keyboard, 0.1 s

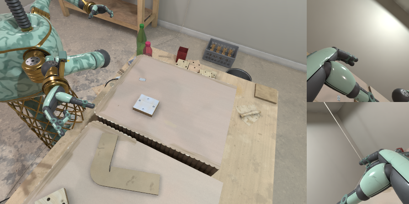R -156 376 228, 88 11 -46, -45 -15 -88, 61, tips 13 -11 103, 13 89 104, 5 37 63. L -224 459 856, 15 -3 -99, -98 14 -16, 81, tips 13 10 103, 18 -89 104, 3 -89 105. Camera 1039, 5 80 60, 100 -7 0

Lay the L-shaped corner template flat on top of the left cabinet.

R> d4 f22 s4 i2 q1 j3 L> s1
